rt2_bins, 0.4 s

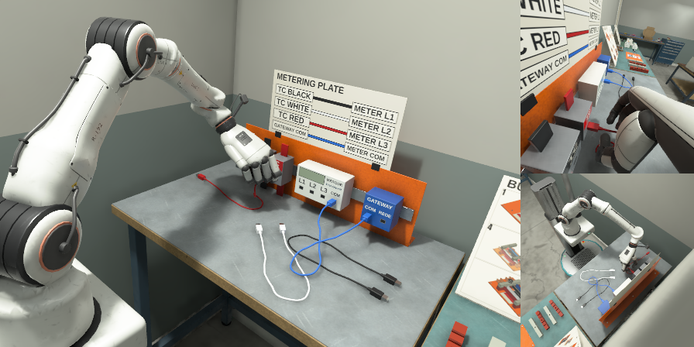R 752 85 91, 40 -5 -92, -13 -99 -1, 12, tips 25 43 154, 25 90 156, 9 62 104, -14 57 93, -31 56 84. Base. Camera -101 -543 596, 72 55 -42, 63 -77 8

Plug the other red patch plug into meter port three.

0 113 169 149 129 125 168 234 128 128 128 128 127 128 128 128 128 128 128 128 129 127 128 128 128 128
